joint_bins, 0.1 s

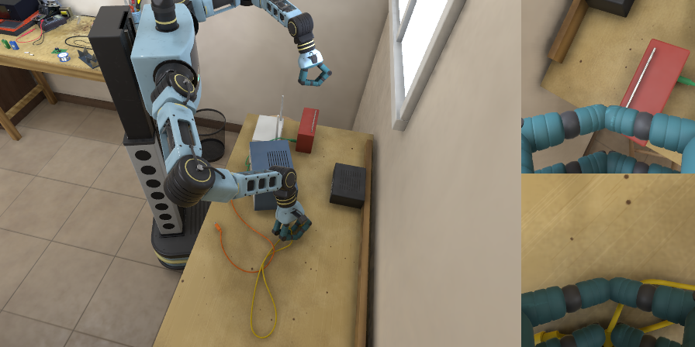R joints 48 85 -81 112 -137 66 20, 397 -480 8, 20 -40 -89, -91 -42 -1, 0, tips 19 -5 109, 19 6 110, -19 9 108, -19 -10 108. L joints 98 33 -97 97 91 -55 68, 544 6 219, 30 -42 -85, -95 -11 -28, 0, tips 19 3 108, 19 -6 109, -19 -5 107, -19 4 107. Torso joints 706. Base. Camera 213 -986 946, 8 64 -77, 99 -11 2

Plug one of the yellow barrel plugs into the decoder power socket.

130 130 130 131 130 131 126 0 128 128 128 128 129 129 128 128 128 128 128 128 128 128 128 128 128 128 128 0 128 128 128 128 128 128 128 128 128 128 128 128 128 128 128 128
